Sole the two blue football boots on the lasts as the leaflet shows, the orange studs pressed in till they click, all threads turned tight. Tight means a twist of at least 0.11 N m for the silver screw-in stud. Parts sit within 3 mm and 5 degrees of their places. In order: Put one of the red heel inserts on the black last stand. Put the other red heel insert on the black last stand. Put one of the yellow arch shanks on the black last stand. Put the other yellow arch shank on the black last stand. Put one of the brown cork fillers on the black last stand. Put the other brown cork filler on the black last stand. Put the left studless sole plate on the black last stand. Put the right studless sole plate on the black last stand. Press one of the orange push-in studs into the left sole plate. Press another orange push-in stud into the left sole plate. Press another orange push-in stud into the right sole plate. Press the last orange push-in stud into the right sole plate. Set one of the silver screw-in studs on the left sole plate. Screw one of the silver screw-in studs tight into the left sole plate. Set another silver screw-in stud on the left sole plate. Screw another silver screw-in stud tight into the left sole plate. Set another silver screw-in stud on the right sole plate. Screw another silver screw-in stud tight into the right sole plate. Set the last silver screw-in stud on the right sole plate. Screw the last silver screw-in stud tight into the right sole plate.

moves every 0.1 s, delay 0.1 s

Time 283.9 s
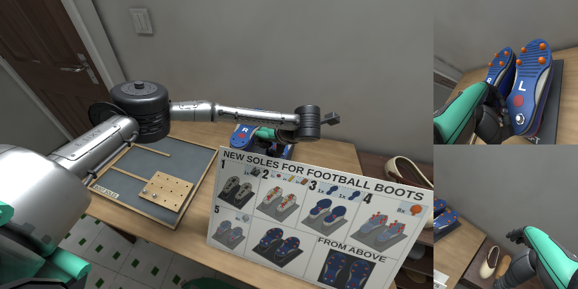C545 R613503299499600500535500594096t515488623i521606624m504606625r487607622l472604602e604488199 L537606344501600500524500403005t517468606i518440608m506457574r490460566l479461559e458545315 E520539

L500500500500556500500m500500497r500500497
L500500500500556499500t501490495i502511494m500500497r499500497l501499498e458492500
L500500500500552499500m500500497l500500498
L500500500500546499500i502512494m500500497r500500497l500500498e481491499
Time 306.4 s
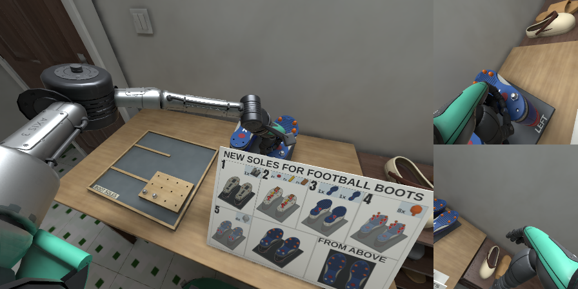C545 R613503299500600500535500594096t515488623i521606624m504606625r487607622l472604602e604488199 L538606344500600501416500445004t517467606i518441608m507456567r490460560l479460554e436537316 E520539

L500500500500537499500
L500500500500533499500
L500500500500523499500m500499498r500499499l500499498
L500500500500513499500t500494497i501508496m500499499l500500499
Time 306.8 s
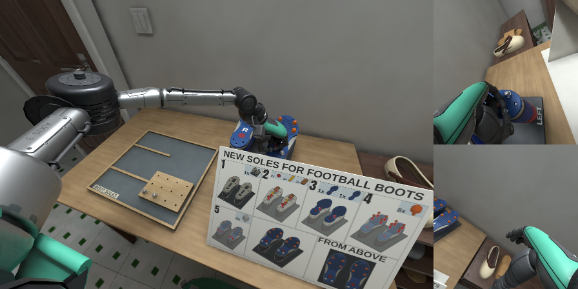C545 R613503299500600500535500594096t515488623i521606624m504606625r487607622l472604602e604488199 L538606344500600500400500495004t518467606i518441608m507456565r490459558l478459552e436542316 E520539

Lt500499499i500501499m500500501r500500501l500500501
Lt500501500i500499500r500501501
Lt500502500i500498500m500501501l500500501
L500500500500495501500t500503501i500498500
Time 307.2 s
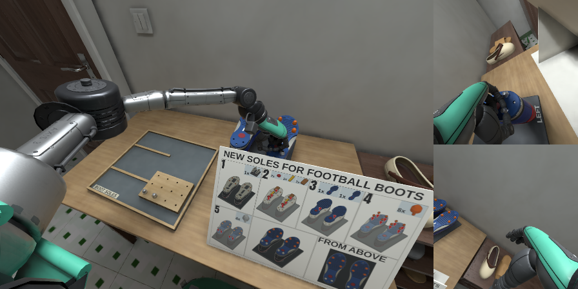C545 R613503299500600500535500594096t515488623i521606624m504606625r487607622l472604602e604488199 L538606344501600500400501506004t518467606i518440608m507456565r490459558l478459553e437544316 E520539

L500500500500481501500t500504501i500498500e495484501
L499500500500469500500t500507502i499492500m500500503r500500502l500500501
L499500499500465500500t500504500i499492500m500500506r500501503
L499500499500464500500i499492499m500500506r500500505l501502503e498497500
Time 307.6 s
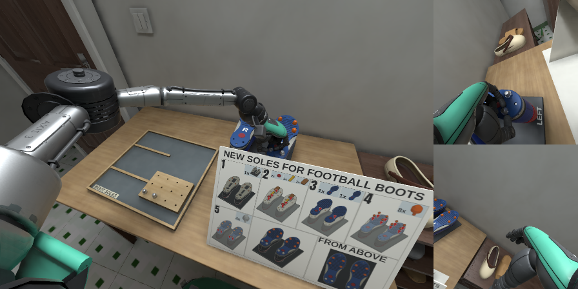C545 R613503299500600500535500594096t515488623i521606624m504606625r487607622l472604602e604488199 L538606344500600500402500482010t518472607i518437608m507457565r490460558l478459553e436538316 E520539

L500500499500462500500m500500506r500500504l501502504
L500500500500458500500i499500500r500499503l500501503
L501499500500452500500i500499500m500500503r500500503l500500504
L500499500500447500500t500496498i501503499m500500501l500500502
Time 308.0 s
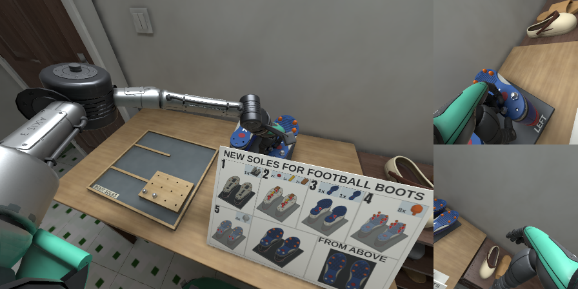C545 R613503299500600500535500594096t515488623i521606624m504606625r487607622l472604602e604488199 L537606344501600500427500432016t518474607i517429607m507457573r490460563l478461557e437538316 E520539

L500500499501445501500t500492497i501506498m500500497r500500498l501500499
L500500500501444501500t500490496i501509497e547507497
L500500499500444501500t500503501i500499501m500500501r500500501l500500501
L500499499500451501500t500506502i500502503
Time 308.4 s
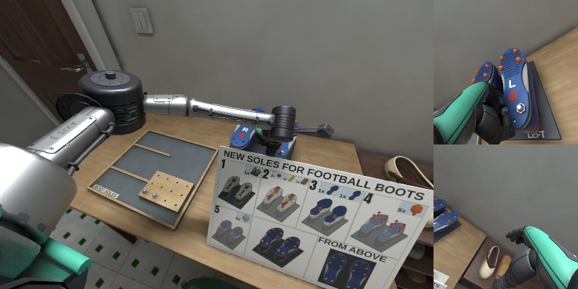C545 R613503299500600500535500594096t515488623i521606624m504606625r487607622l472604602e604488199 L537606344502600500497500400008t517469605i518435605m507457571r490460563l479461557e451541316 E520539

L500500499499468501500i500502503
L499500499499484501500i500504501
L499500499500494501500i501505500
L499500499500498501500i501505500
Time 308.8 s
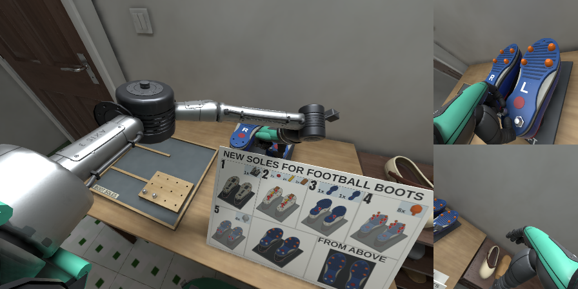C545 R613503299500600500535500594096t515488623i521606624m504606625r487607622l472604602e604488199 L537606343502600501546500411012t517474607i518438608m507457574r490460566l478461559e464545313 E520539

Li501505500
Lt500498499i500502498
Lt500494498i500504497m500500498r500500498l501500499
Lt501490497i501508495m500500497r500500497l501500497
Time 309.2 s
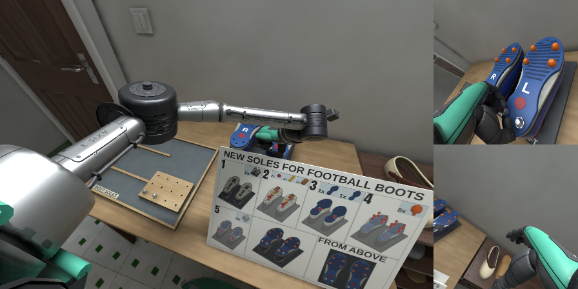C545 R613503299500600500535500594096t515488623i521606624m504606625r487607622l472604602e604488199 L537606344501600501547500412010t517474606i519441608m507457574r490460566l478461559e465545313 E520539

Lt501490497i502509495m500500497
L501499498500502500500t501492497i502509495m500500497r500500497
L501499499500518500500t502486493i503515490m500500497r500500497l501500498e485492505
L500500500500539500500t502484491i503518487m500500497l501499498
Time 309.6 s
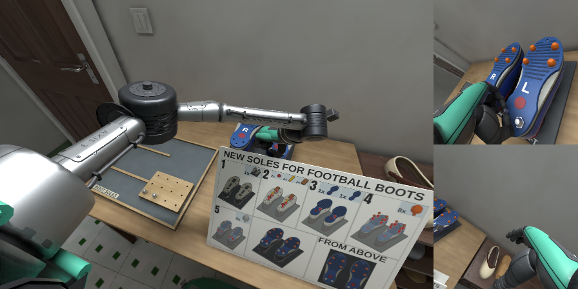C545 R613503299500600500535500594096t515488623i521606624m504606625r487607622l472604602e604488199 L537606343501600500547500412004t517468605i519441608m507457571r491460563l479461557e464545313 E520539

L500500500500552500500t503481490i504522486m500500497r500500497l501499498
L500500500500555500500m500500497l500500498e453490505
L500501500500556500500m500500497r499500497l500500498
L500501500500555500500t504481489m500500497l500500498e461493500
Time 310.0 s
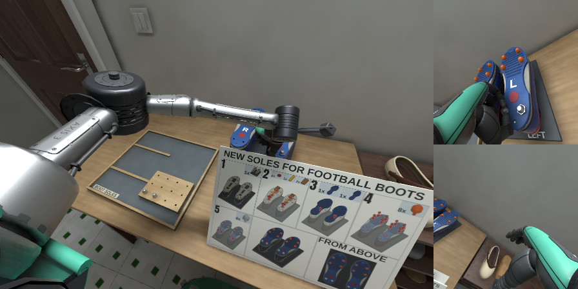C545 R613503299500600500535500594096t515488623i521606624m504606625r487607622l472604602e604488199 L538606344500600500481500402003t516467606i519441609m507457567r491460560l479460554e448541316 E520539

L500501499500550499500
L500502499500544499500t504481488i505522484m500499498r500499499l500499499e482492499
L500502499500541500500
L500501499500538500500
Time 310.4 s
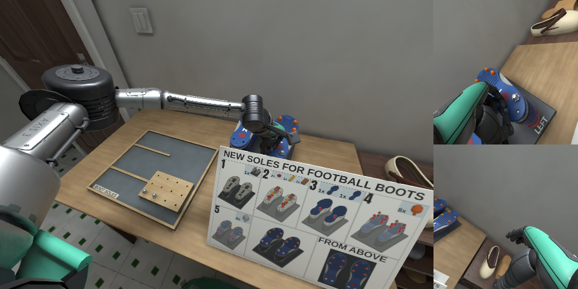C545 R613503299500600500535500594096t515488623i521606624m504606625r487607622l472604602e604488199 L538606344500600500420500440004t517467607i518441609m507456564r490460557l479460552e436537316 E520539

L500501500500537499500m500499499r500499499l500499499
L500501499500533499500
L500502499500526499500
L500502498499518500500r500498499
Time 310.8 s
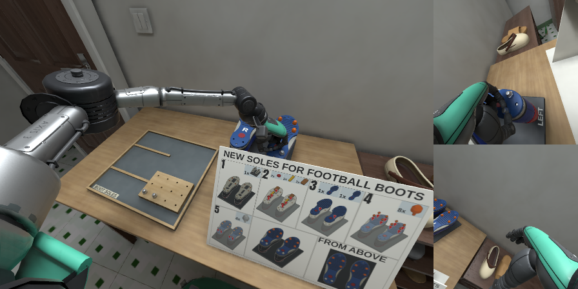C545 R613503299500600500535500594096t515488623i521606624m504606625r487607622l472604602e604488199 L538605344500600501401501489005t520468607i518441609m507455563r490459556l478459551e436541316 E520539

L500502497499511500500
L500502497500506500500
hold
L499502497t496481488
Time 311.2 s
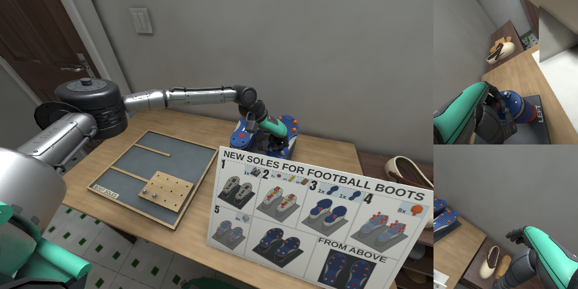C545 R613503299500600500535500594096t515488623i521606624m504606625r487607622l472604602e604488199 L538605344501600501400501507005t523468607i518441609m507455562r490457556l478458551e438544315 E520539

hold
hold
Lt498490495i503513493
Lt501500500i500501500
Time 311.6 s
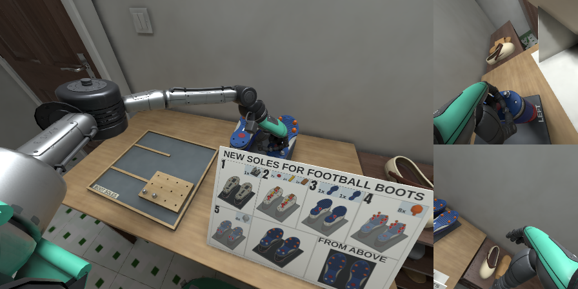C545 R613503299500600500535500594096t515488623i521606624m504606625r487607622l472604602e604488199 L538605344501600501400501507005t522468607i518441609m507455562r490457556l478458551e438544316 E520539

Lt500501500i499499500
Lt500502500i498498500
Lt500503501i499498500
Lt500503500i499497500
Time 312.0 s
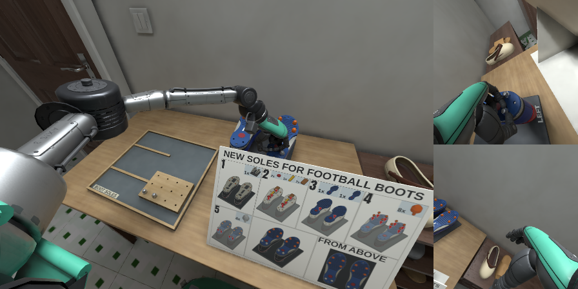C545 R613503299500600500535500594096t515488623i521606624m504606625r487607622l472604602e604488199 L538606344501600501400501508007t522469607i518440609m507455562r490457556l478458551e438544316 E520539

Lt498506500i499491499m500501504r500502504l500501503
Lt497503500i499490499m500502507
L500500500t496502500i499491499m500501508r500502507l501502506
Lm500501507
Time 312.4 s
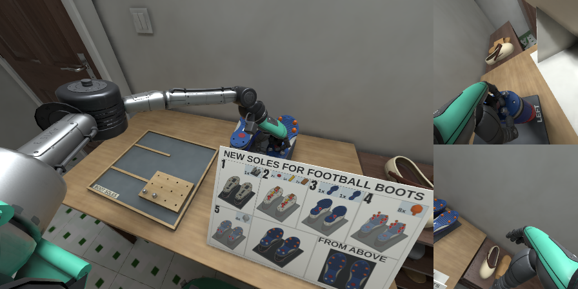C545 R613503299500600500535500594096t515488623i521606624m504606625r487607622l472604602e604488199 L538606344501600501400501508015t521474607i517433608m507456566r490459559l478459553e438544316 E520539

L500495501t498500499m499500505l500500503
L500487502i500502500r500500502l500500502
L496481502500499500500i500504500r500500502l500500502e494488500
L487480502500497500500
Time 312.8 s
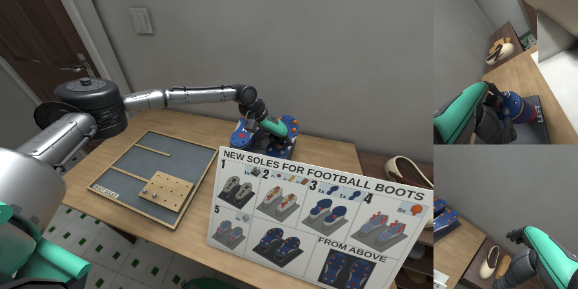C545 R613503299500600500535500594096t515488623i521606624m504606625r487607622l472604602e604488199 L538604344501600501400501508017t518474606i517429607m506457573r490459563l478460557e438543316 E520539

L474481502501495500500i500502500r500500502
L461483502500492500500
L452483502499491500500
L449484501499490500500e453489484
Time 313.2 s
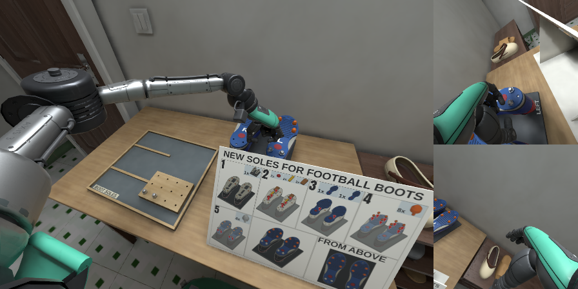C545 R613503299499600500535500594096t515488623i521606624m504606625r487607622l472604602e604488199 L528596345501600502400501500015t518474606i517432607m506457574r490459566l479461559e426538314 E520539

L450483499500490500500e455488481
L451483496499490500500e456491477
L450487494499490501500
L449493493499490501500
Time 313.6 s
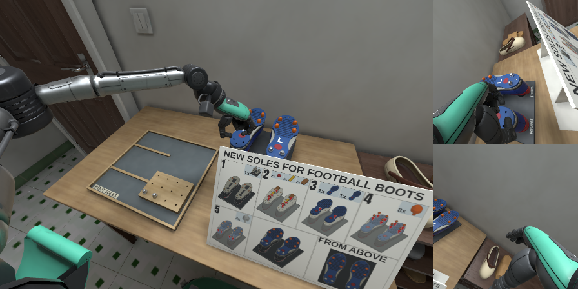C545 R613503299500600500535500594096t515488623i521606624m504606625r487607622l472604602e604488199 L506589345502600501401502485015t518474606i517432607m506457574r490459566l479461559e406534306 E520539

L450504490499491501500
L453516488499491501500
L455524486499490501500
L457527486499490500500
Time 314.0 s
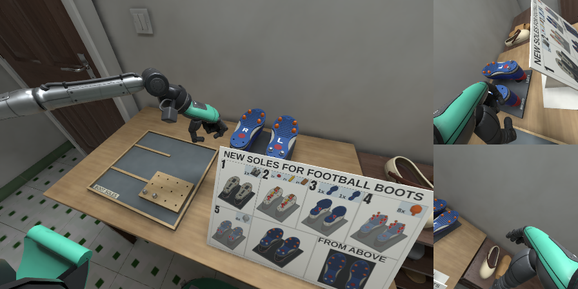C545 R613503299500600500535500594096t515488623i521606624m504606625r487607622l472604602e604489199 L485590341501600501404501471015t518474606i517432607m506457574r490459566l479461559e390535292 E520539

L458527485500491500500
L458528484500491501500
L458528483499491501500
L460527482499491500500
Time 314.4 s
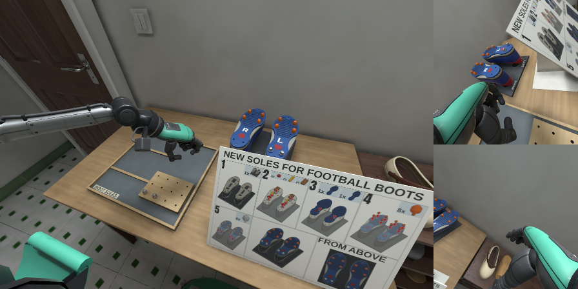C545 R613503299500600500535500594096t515488623i521606624m504606625r487607622l472604602e604489199 L467602335501600501409501458015t518474606i517432607m506457574r490459566l479461559e378537275 E520539

L460527480500491500500e486501460
L461527478500492501500e489500460
L463527478500492500500
L466528480500492500500
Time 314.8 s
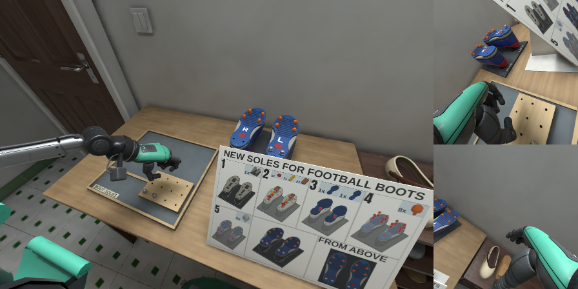C545 R613503299499600500535501594096t515488623i521606624m504606625r487607622l472604602e604488199 L449614326500600501416501446015t518474606i517432607m506457574r490459566l479461559e372537258 E520539

L475528485499494500500
L487525492
L495518498
L499507500500500501500
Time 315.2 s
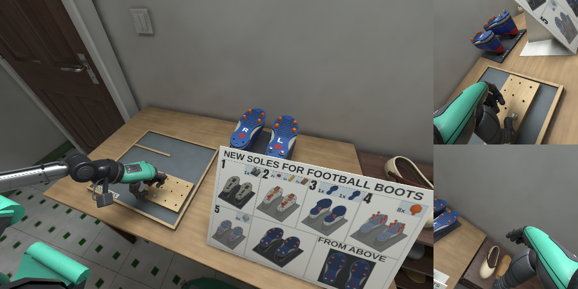C545 R613503299500600500535500594096t515488623i521606624m504606625r487607622l472604602e604488199 L439626320501600500421501439015t518474606i517432607m506457574r490459566l479461559e371536251 E520539

L500501500
hold
hold
L500508500
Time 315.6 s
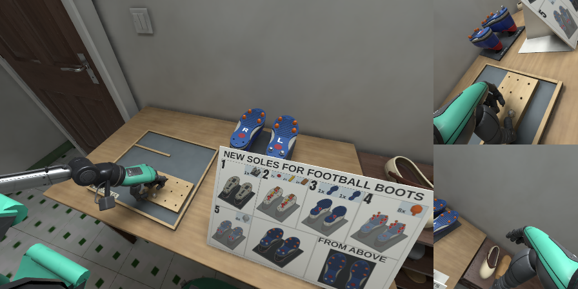C545 R613503299500600500535500594096t515488623i521606624m504606625r487607622l472604602e604488199 L438628320500600500421500439015t518474606i517432607m506457574r490459566l479461559e371536252 E520539

L500517500
L500516500
L500510500
L500505500
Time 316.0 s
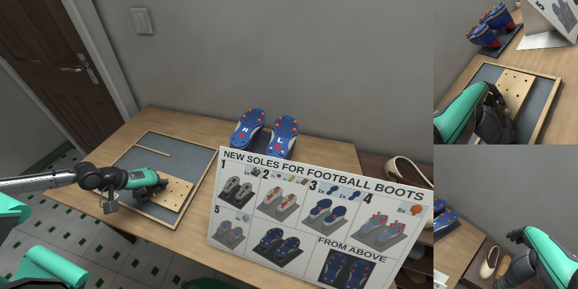C545 R613503299500600500535500594096t515488623i521606624m504606625r487607622l472604602e604488199 L438633320500600500420500439015t518474606i517432607m506457574r490459566l479461559e372536255 E520539

hold
hold
Lt499498500i500503500
Lt500496500i501505500
hold
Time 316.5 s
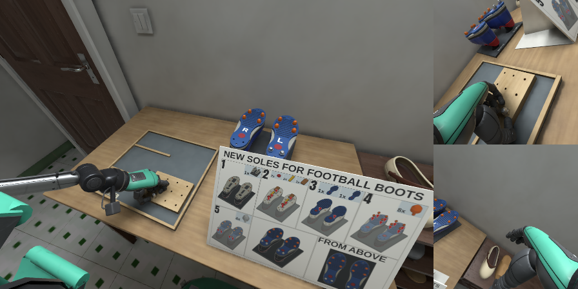C545 R613503299500600500535500594096t515488623i521606624m504606625r487607622l472604602e604488199 L438634320500600500421500439015t517474606i517432607m506457574r490459566l479461559e372537256 E520539

Lt500497500i500505500
Lt500498500i500505500
Lt500498500i500505500
Lt500498500i500505500
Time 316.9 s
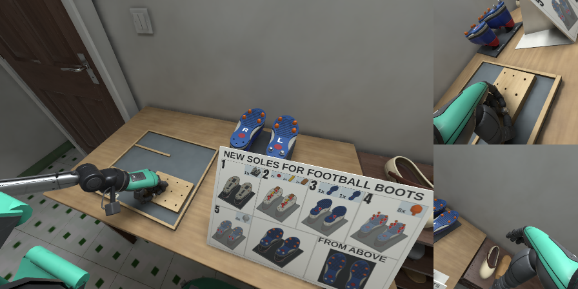C545 R613503299500600500535500594096t515488623i521606624m504606625r487607622l472604602e604488199 L438634320500600500421500439007t517470606i518438608m506457574r490459566l479461559e372537256 E520539

Lt500497500i501505500
Lt500500499i500501499
Lt501497498i501503498m500500499r500500498l500500499
Lt501494497i501506496m501500497r500500497l500500497
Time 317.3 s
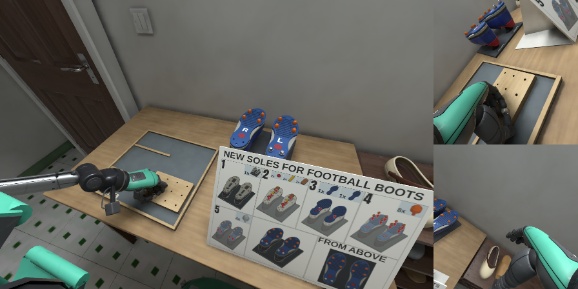C545 R613503299500600500535500594096t515488623i521606624m504606625r487607622l472604602e604488199 L438634320500600500421500439005t517469607i518441608m506457574r490459566l479461559e372537256 E520539

Lt501493497l501500497
L500499500t500493497i501508496m500500497r500500497
L500495500m500500497r500500497l501499498
L500491500i502509496m500500497l500500498
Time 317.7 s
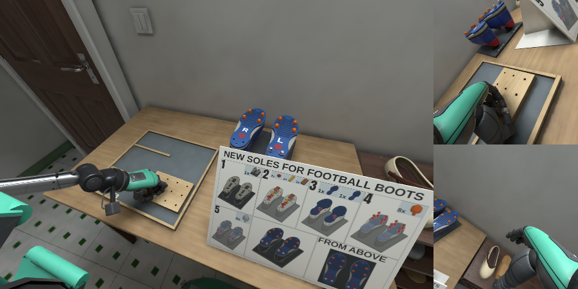C545 R613503299500600500535500594096t515488623i521606624m504606625r487607622l472604602e604488199 L438634320500600500421500439004t518467606i518441608m507457571r491460563l479461556e372537256 E520539

L500488500m500500497r499500497l500500498e498502489
L500487500m500500497l500500498e498501488
L501482501m500500497r500499497l500499498
L502478502500499500500
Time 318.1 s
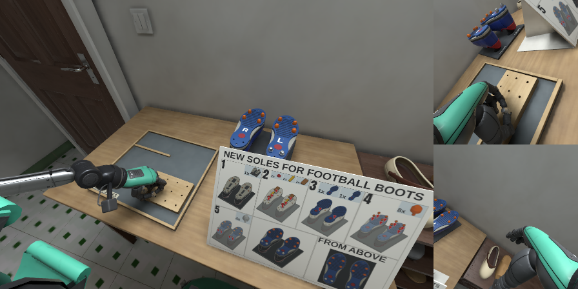C545 R613503299500600500535500594096t515488623i521606624m504606625r487607622l472604602e604488199 L438629320500600501421500439003t518467606i519441608m506457567r490460560l479460554e372537252 E520539

L507478507500496500500m500499498r500499498l500499498
L512482512500492500500
L520482519500488500500
L526480524500484500500m500499499r500499499l500499499
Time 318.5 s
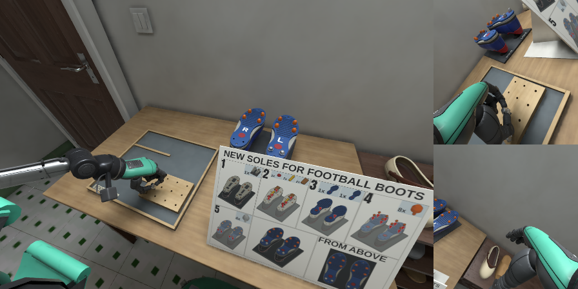C545 R613503299500600500535500594096t515488623i521606624m504606625r487607622l472604602e604488199 L441621322500600500424500435004t518467606i519441608m507456564r490459557l478459551e371536251 E520539

L529479526500482500500
L530479526500482500500
L530479524500482500500
L531479522500482500500
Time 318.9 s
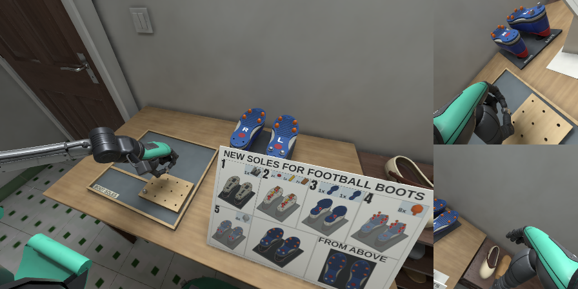C545 R613503299500600500535500594096t515488623i521606624m504606625r487607622l472604602e604488199 L453612333500600500443500418004t518467606i519441608m506455563r490458556l478458551e374538264 E520539

L532479521501482500500
L532480520501482500500
L533481518500482500500e527493543
L533483516500482500500e531489542
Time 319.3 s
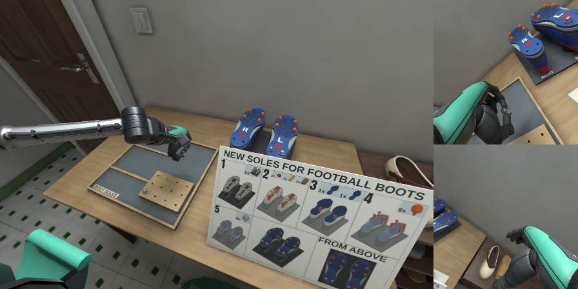C545 R613503299500600500535500594096t515488623i521606624m504606625r487607622l472604602e604488199 L466603342500600500466500406004t518467606i519441608m506455563r490458556l478458551e382538282 E520539

L534485514500482500500e535490540
L535488513500482500500
L535489513500482500500
L535490512500483500500
